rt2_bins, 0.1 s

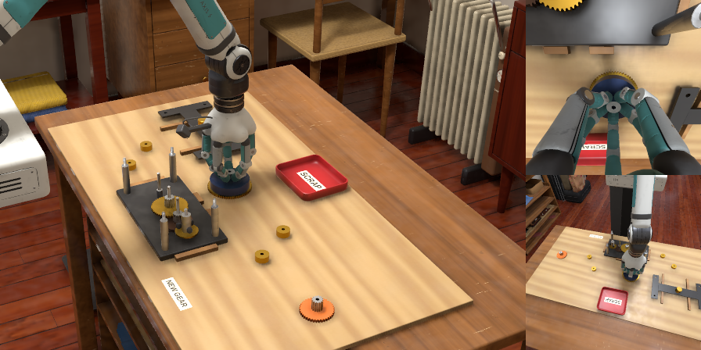R 579 132 808, 0 0 -100, 81 58 0, 17, tips 0 -16 146, 16 -6 147, 10 14 146, -10 13 147, -15 -4 147. Base. Camera -70 -1248 1748, 39 75 -53, 89 -46 1

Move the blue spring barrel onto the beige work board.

0 128 128 128 128 128 128 225 128 127 128 128 128 128 129 129 128 128 129 128 127 128 128 128 128 128
